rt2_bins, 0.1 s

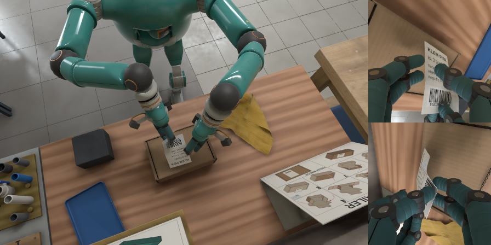R 672 30 969, 46 26 -85, -76 -38 -53, 0, tips 0 -2 143, 12 12 149, -12 8 147. L 707 95 957, 28 -34 -89, 62 -65 45, 12, tips 0 15 145, 12 -15 147, -12 -14 147. Base. Camera 878 43 1646, -36 5 -93, 11 99 1

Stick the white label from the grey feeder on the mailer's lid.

0 128 128 123 128 128 128 255 128 128 128 128 128 128 128 128 128 131 123 123 128 128 128 231 128 128 128 128 128 128 128 128 128 128 128 128
